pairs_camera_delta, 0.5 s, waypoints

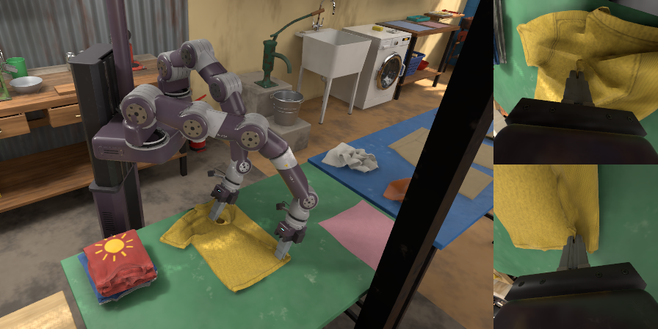R 111 298 1175, -33 88 33, 73 1 69, 2. L -123 190 1305, -46 87 19, 54 11 84, 2. Base. Camera 1709, 6 -84 -55

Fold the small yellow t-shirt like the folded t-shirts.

R: position x=+0 y=+1 z=+0 rotation rx=+0.0 ry=+0.0 rz=+0.1 grip=+28 | L: position x=-1 y=+0 z=+0 rotation rx=+0.0 ry=-0.1 rz=+0.0 grip=+28 | base forward=+0 left=+0 turn_left=+0.0
